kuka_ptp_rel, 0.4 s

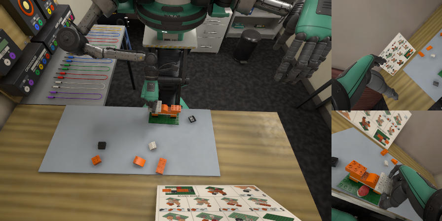R joints 54 44 -91 130 13 -86 92, 353 -63 100, 4 2 -100, 100 -4 3, 33, tips 16 14 108, 16 80 108, 6 45 63, -10 43 56, -22 41 51. L joints 81 61 -37 109 79 -99 25, 457 262 486, 0 0 -100, -97 25 0, 96, tips 15 12 123, 21 -106 124, 4 -106 125, -13 -107 122, -28 -104 102. Torso joints 344. Base. Camera 773 -18 739, -53 1 -85, -3 100 3

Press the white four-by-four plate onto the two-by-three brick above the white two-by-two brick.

R: PTP_REL {A1 0.64, A2 0.10, A3 0.43, A4 0.72, A5 0.93, A6 -0.70, A7 -0.23}
R: GRIP(38.5)
R: SET_thumb({thumb_x -0.9, thumb_y -3.3, thumb_z 3.7})
R: SET_index({index_x -0.9, index_y 3.9, index_z 6.2})
L: PTP_REL {A1 -0.08, A2 0.09, A3 0.03, A4 0.04, A5 0.04, A6 0.07, A7 -0.02}
